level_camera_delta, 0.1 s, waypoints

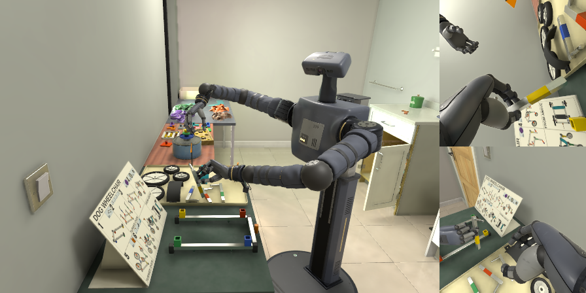R -96 396 1309, 27 87 -42, -84 0 -54, 41, tips 15 19 124, 21 74 126, 4 75 126, -12 75 122, -27 77 109. L -83 544 1079, -90 32 -28, 38 30 -88, 9, tips 15 -34 124, 24 -58 125, 6 -59 125, -10 -43 56, -22 -42 51. Base. Camera 1523, 0 35 94, 100 -1 0

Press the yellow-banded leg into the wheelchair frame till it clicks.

R500500500500500500501t500500500i500500500m500500500r500500500l499500500 L453472460471530524491t502480493i498511496m499511495r500500500l500500500 B501500500
